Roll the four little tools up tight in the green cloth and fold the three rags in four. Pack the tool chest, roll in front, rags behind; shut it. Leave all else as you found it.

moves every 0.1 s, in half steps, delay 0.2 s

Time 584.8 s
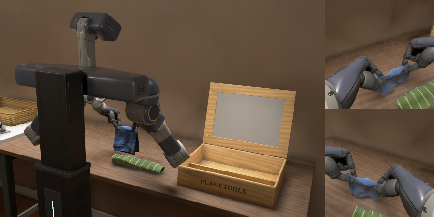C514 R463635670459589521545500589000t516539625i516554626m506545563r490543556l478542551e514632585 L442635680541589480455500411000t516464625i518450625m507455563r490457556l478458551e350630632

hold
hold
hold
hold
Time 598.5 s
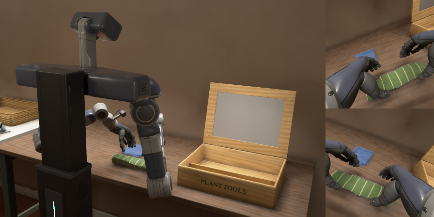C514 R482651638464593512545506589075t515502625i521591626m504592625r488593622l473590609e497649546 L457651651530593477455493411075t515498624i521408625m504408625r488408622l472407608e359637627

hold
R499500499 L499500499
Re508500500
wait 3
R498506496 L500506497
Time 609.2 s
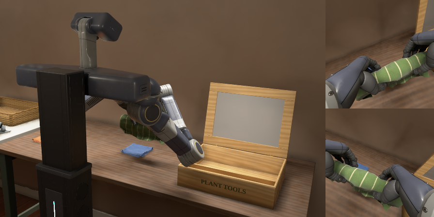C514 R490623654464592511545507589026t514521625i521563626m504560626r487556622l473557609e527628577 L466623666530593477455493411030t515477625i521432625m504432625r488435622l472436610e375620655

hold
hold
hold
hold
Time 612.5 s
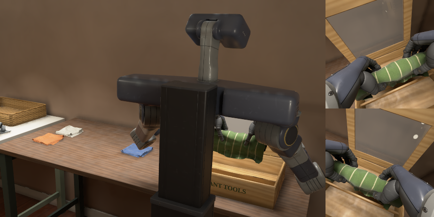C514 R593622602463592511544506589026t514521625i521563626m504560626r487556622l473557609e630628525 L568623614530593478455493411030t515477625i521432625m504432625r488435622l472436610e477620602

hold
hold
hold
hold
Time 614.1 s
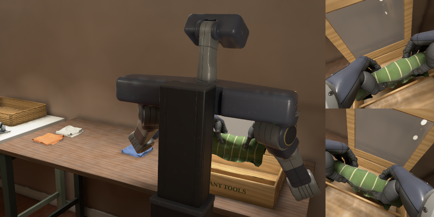C514 R592627603465593513544504590026t514521625i521563626m504560626r487556622l473557609e623634522 L568627615531593480455495411029t515477625i521432625m504432625r488435622l472436610e475624599

R501528501 L501528501
R501528501503500497500 L501528501503500497500
R501528501504500498500 L501528501504500496500e488516478
R501528501504500498500 L500528503506500497500e488514478
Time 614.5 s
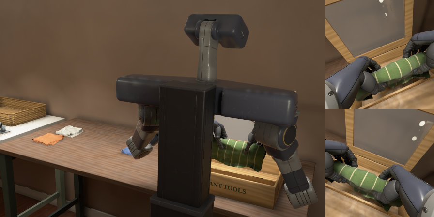C514 R593633604466593516545501589025t514521625i521563626m504560626r487556622l473557609e619639517 L568633616532593482455499411029t515477625i521432625m504432625r488435622l472436610e474629594

R500528500506500497500 L501528501504500498500
R500528500506502497500 L500528500504498498500
R500528497507502496500 L497528497507498496500
R498528493510500495500 L497528494510500495500
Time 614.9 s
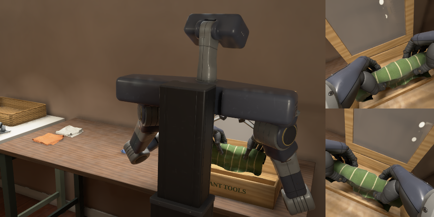C514 R593640605468593519545497589025t514522625i521563626m504560626r487555622l473557609e615642512 L569640617535593485455502411029t515477625i521432625m504432625r488435622l472436610e471632589

R497528489511500494500 L494528492513500495500
R494526489511500494500 L494526489511500494500
R494520486510500495500 L492518485508500497500
R492512482506500497500 L491512480506500497500
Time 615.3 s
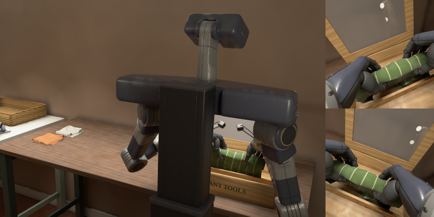C514 R593646605470592524545491589025t514522625i521563626m504560626r487555622l473557609e606647504 L569646617537592490455509411029t515477625i521432625m504433625r488434622l472436610e469638580

R489506476504500498500 L489506476504500498500e489510465
R486502471504500498500i500497500 L488502472504500498500e488506469
R486502471 L486500471
R486502471501500499500l500499500 L485500469501500499500
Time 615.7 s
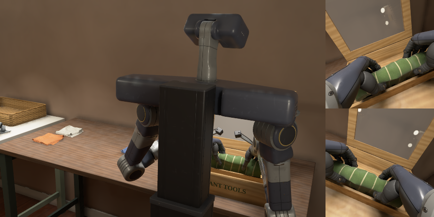C514 R592650602473592529544485588025t514522625i521563626m504560626r487555622l473557609e594650496 L567650614540592496456515412029t515477625i521432625m504433625r488434622l472436610e467642570

R486500471503500497500i500496499m500499500 L486500471501500499500
R486502471504500498500 L488502469503500500500
R485502469504500498500t501506499 L485504469503500500500
R486500471 L486502471503500497500
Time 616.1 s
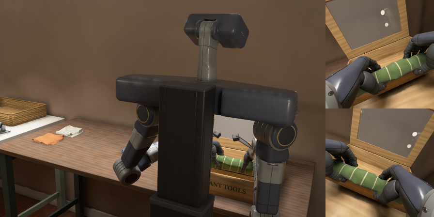C514 R589650596474591531544483588025t514522625i521563626m504560626r487555622l473556609e579650490 L564650608541591498456518412029t515476625i521432625m504433625r488435622l472435610e463643563

R486504474 L486504474501500499500
R488510475 L488510475
R491516478e451480479 L491516478499500501500
R492520482497500500500e463484484 L492520482496500502500
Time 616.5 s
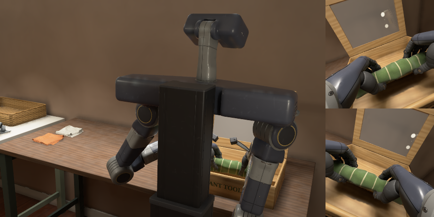C514 R586651590475591533544480587023t514522625i521562626m504559626r487555622l473556609e564647485 L561651603542591500456520412029t515476625i521432625m504433625r488435622l472435610e457640561

R494522486494500503500 L494520486494500503500
R495522490493500504500 L497520492493500504500
R498516496494500503500 L500516494494500503500
R500512497496500502500 L501512496496500502500
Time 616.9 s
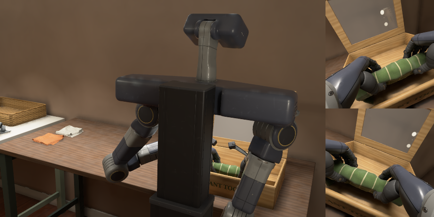C514 R584655586474591531544482588023t514523625i521562626m504559626r487555622l473556609e557644481 L559655598541591498456518412029t515476625i521432625m504433625r488435622l472435610e453638560

R500506497 L500506497
hold
hold
R500500497
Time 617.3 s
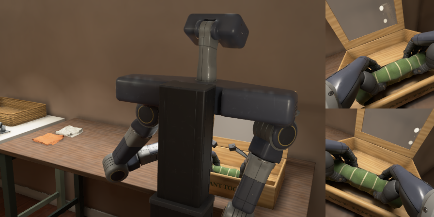C514 R583658585473592528544486588023t514523625i521562626m504559626r487555622l473556609e557644481 L559658598540592495456514412028t515476625i521432625m504433625r488435622l472435610e453638561

hold
hold
L503498497
hold
hold
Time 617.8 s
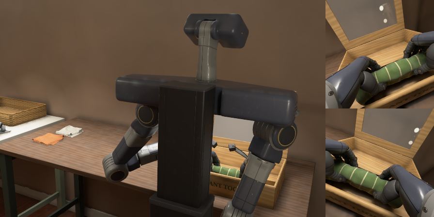C514 R583658585473592528544486588023t514523625i521562626m504559626r487555622l473556609e557644481 L559658598540592495456514412028t515476625i521432625m504433625r488435622l472435610e453638561

R500500497499500501500 L501502496499500501500
R500502497494500503500 L501504496494500503500
R498506496493500504500 L501506496492500503500
R500508494492500503500 L500508494490500505500
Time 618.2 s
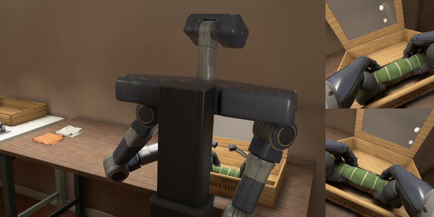C514 R583659585472592527545487589023t514523625i521562626m504559626r487555622l473556609e557644481 L559659597539592494456513411028t515476625i521432625m504433625r488435622l472435610e453639561

R498508496490500505500 L498510496490500505500
R498510496489500506500 L498510496489500506500
R500510494489500506500 L498510496488500507500
R500512494489500506500 L501514496486500506500
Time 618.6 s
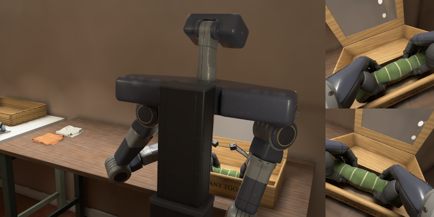C514 R583660584470593522545494589023t514523625i521562626m504559626r487555622l473556609e560645483 L559660596537592488455506411028t514476625i521432625m504434625r488435622l472435610e455640561

R500512497489500506500 L500516497486500506500
R500512497489500506500 L499516499488500507500
R500512497487500505500 L500520500488500507500r500501500
R499512499487500505500 L500522500485500508500
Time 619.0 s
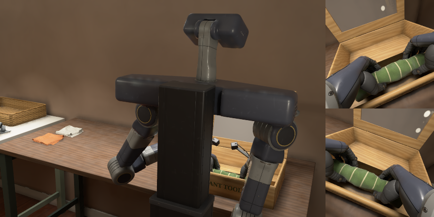C514 R583663583465593513545505589023t514523625i521562626m504559626r487555622l473556609e565647486 L559662595532592480455496411028t515477625i521432625m505435625r488435622l472436610e459641561

R500514500489500506500 L500528500483500509500
R503514500490500505500 L500532500482502508500e518510495
R503508503493500504500 L502526504485502505500r500501500l500501500
R501504501496500502500 L500510506490500505500
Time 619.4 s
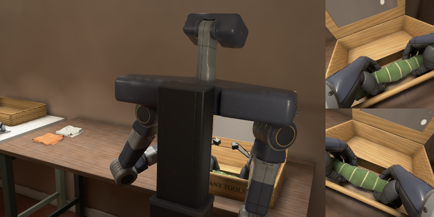C514 R582666582461592505544514588023t514523625i521561626m504559626r487555622l473556609e572649488 L558665594528592474456489411027t515476625i521432625m505436625r488436622l472436610e461642561

Li500501500
R499500499500500500500
hold
hold
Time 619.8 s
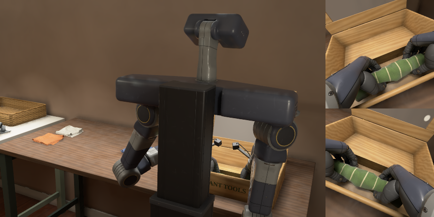C514 R582667582460592502544517588022t514523625i521561626m504559626r487555622l473556609e575649489 L559666594527591470456484412027t515476625i521433625m504436625r488436622l472436610e464644561

Lr500501500
hold
R500498497
R503498497
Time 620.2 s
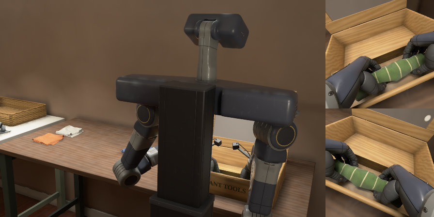C514 R582667582460592503544517588022t514523625i521562626m504559626r487555622l473556609e574649489 L558667594526591469456483412027t515476625i521433625m504435625r488437622l472436610e464644561

Rr500499500
hold
hold
hold
hold
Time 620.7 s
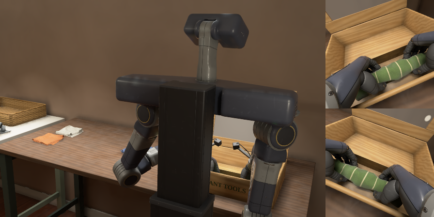C514 R583667582460592503544517588022t515523625i521562626m504559626r487555622l473556609e574649489 L558667594526591469456483412027t515475624i521433625m504434625r488437622l472436610e464644561

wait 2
Rt500504500i500498500m500501500r501500500l500501500 L500500497i500499500l500500499
Rt501500500i500504500m500507500r500508501l499509501 Lt500502500i500496500m500496500r500495500l500494500
Rt500494500i500512500m500513500r500518500l499514501 Lt500507500i500491500m500491500r500488500l500488500
Rt500492499i500515499m500512499r500522500l499520500 Lt500509500i500490500m500491500l500487500
Rt500493500m500513500l501516499 Lm500489500r500490500l500489500
Rr500508499 Lt500507500m500488500r500494500
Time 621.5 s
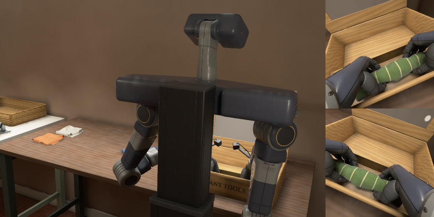C514 R583667582460592503544517588029t515522625i521566626m504566626r487563622l472564610e574649489 L558667594526591469456482412032t515477625i521429625m504432625r488432622l472430610e464644561

Rt500493500i500502500m500513501l501505499 Lt500508499m499486500
Rt500493499m500515500l500502500 Lt500508499m499484500
Rt500492499m500516500 Lt500510499m499482500
Rm500518500 Lt500512500m499480501
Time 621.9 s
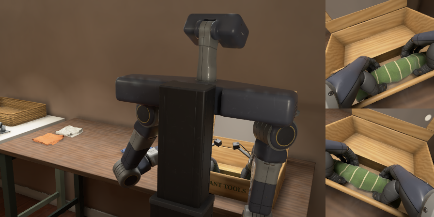C514 R583667582459591502544518588039t515520625i521578625m504569625r487578621l472580609e575649489 L558667594526591468456482412038t515479625i521422625m504431624r488422622l472419610e464644561

Rt500489500m500520500 Lt500513500m499478500
Rt500487500m499522500 Lt500514500m499476500
Rt500486499m499523499 Lt500515499m499475499
Rt501486499m499524499 Lm499474499
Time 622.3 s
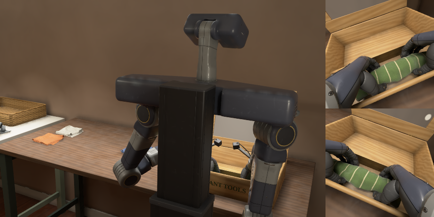C514 R583667582459591502545518588038t515521624i521578625m504569625r487578621l472581609e575650489 L558667594526591468456482412038t515479624i521422625m504430625r488422622l472419610e464644561

Rt501485499m499526499 Lt500517498m499473498
Rt501483499m499528499 Lt500519499m499472498
Rt501481499m499529498 Lt500521499m499471497
Rt501479499m499530497 Lt500525499m499471497
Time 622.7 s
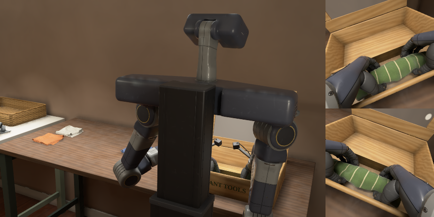C514 R582667582459591502545518588038t515522624i521578625m504570624r487579621l472581609e575650489 L558667594526591468456481412037t515478624i521422625m504429625r488422622l472419610e464644561

Rt501476500 Lt501527499
R503500503504500498500t501473500 Lt501531499
Rt501471500m499529498 Lt500532500m499480500r500501500
Rt501468499 Lt500516501i500502500m500495500r500508500l500508500
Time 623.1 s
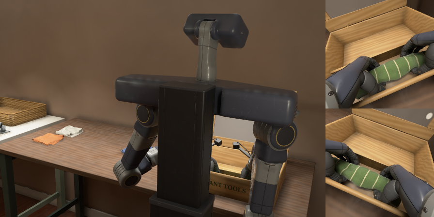C514 R582667581459591501544519588035t515526623i521578625m504572625r487579621l472581609e576650490 L558667593526591467456481412034t515473622i521422625m504427625r488421622l472419610e465644561

Rt501467498 Lt500507501i500505500m500500499
Lt501500499i500507499m500502499
Rt501470499m499523499 Lt500499500m500501500r500504500l500504500
Rt500484500m500510500 Li500504500m500502501r500506500l500506500
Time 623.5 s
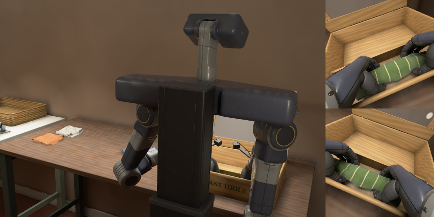C514 R582667581458591501544519588036t515525624i521578625m504574625r487579621l472581609e576650490 L558667594526591468456481412035t515476624i521424625m504429625r488427622l472425610e464644561

Rt500487500m500506500 Lt500501501m500502501r500506500l500506500
Rt500491500m500505500 Lt500501500r500505499l500505500
Ri500497500m500499500r500496500l500496500 Lt500502500m500502500r500503499
R500498500t500493500i500498500m500503500r500498500l500498500 Lt500504500i500498500m500498500r500498500l500498500
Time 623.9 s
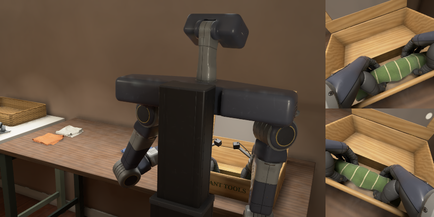C514 R582667581459591501544519588037t515523624i521578626m504572625r487579621l472581609e576650490 L558667594526591469456483412030t515476624i521430625m504432625r488433622l472432610e464644561

R499496499t500492500i500502500m500509501r500502500l500502500 L500496497t500508500i500492500m500490500r500489501l500489500
R499494499t500491500i500506500m500513501r500507500l501505500 L499494499t500510500i500488500m500486500r500486500l499484500
R499490499t500490500i500506500m500514501l501505500 L499490499t500511500i500490500m500485500l500485499
R500488500t500489500m500516500r500505500l500504500 L500488500t500512500m500483500r500491499l500491499
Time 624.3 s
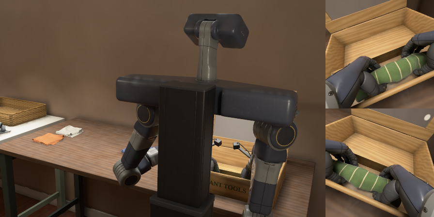C514 R583667582459591502545518588039t515520625i521577626m504569625r487577621l472579609e575650489 L558667594526591469456482412034t515479624i521428625m504432625r488432622l472430610e464644561

R501486501t501487499m500518499 L500486500t500514500m500481500r500494500
R501486501t501485499m500520499r501505500 L500484500t500515500m500478500r500494500
R500484500t501483499 L500484500t500517499m500476499
R501486499t501481499m500522500r501505500 L501486501t501519499m500474499r500495500
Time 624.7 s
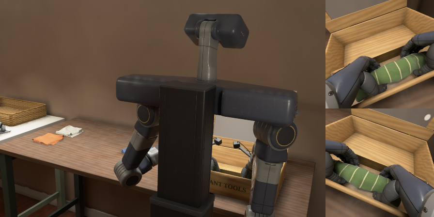C514 R583666582458591501545519587042t514520625i521583626m504571625r487581622l472585609e577650490 L558666594526591467456480412041t515481625i521418625m504431625r487420622l472415609e465644561

R501488499t502478498m499524499 L501488501t501521499
Rt502476498m499526498 Lt501524498m500472498
Rt501472498m500528498 Lt501527498m500471498r500497499
Rt501467498m500530497 Lt501530497m500469496
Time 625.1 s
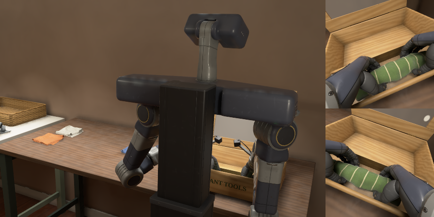C514 R583665582457591500544521587041t515522624i521583626m504571625r487583622l472585609e581650491 L558665594525590465456479413040t514478624i521418625m504429625r487417622l472415609e466644561

Rt501464497m501531496r500499500 Lt501535497m501468496r500501500
Rt502463498m501530496r500498500 Lt501538497
R500494500 Lt502538497r500502500
Rt502462498m501530496r499498500 Lt503538497
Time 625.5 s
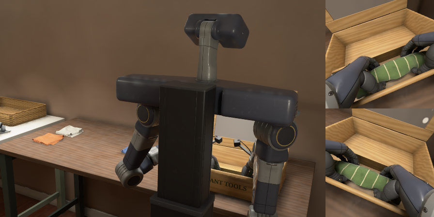C514 R583664582458591501545519587036t516528623i521583626m503576625r488586622l472585609e579650491 L559664595526591467457480412036t515473623i521418625m504425625r487414621l472415609e466644561

Rt503464498 Lt504537498r500501500
Rt504466498 Lt504536498
Rt505468498m502529496 Lt505534498m501470496
Rt506469498 Lt505531497
